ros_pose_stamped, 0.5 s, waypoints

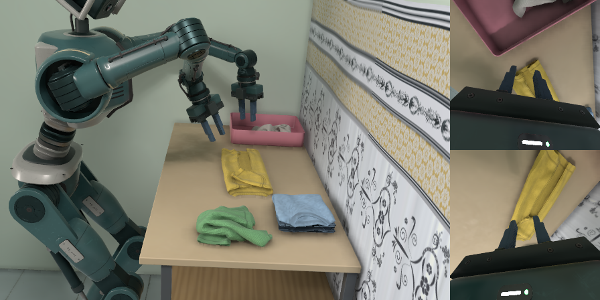R 426 70 122, 43 -2 -90, 72 61 33, 34. L 547 261 127, 11 -1 -99, 73 -68 8, 36. Base. Camera 336 -1390 646, 8 93 -37, 100 -6 6
right_pose: {position: {x: 0.4258, y: 0.0700, z: 0.1224}, orientation: {x: 0.431, y: 0.875, z: 0.089, w: 0.201}}
right_gripper: {position: 0.0338}
left_pose: {position: {x: 0.5469, y: 0.2608, z: 0.1266}, orientation: {x: 0.916, y: 0.399, z: 0.048, w: 0.025}}
left_gripper: {position: 0.0358}
base: {forward: 0.0000, left: 0.0000, turn_left: 0.000}

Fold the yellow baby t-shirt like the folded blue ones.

right_pose: {position: {x: 0.4504, y: 0.1311, z: 0.0925}, orientation: {x: 0.168, y: 0.952, z: 0.072, w: 0.246}}
left_pose: {position: {x: 0.5560, y: 0.2339, z: 0.0955}, orientation: {x: 0.975, y: 0.216, z: 0.045, w: 0.013}}
base: {forward: 0.0000, left: 0.0001, turn_left: 0.000}
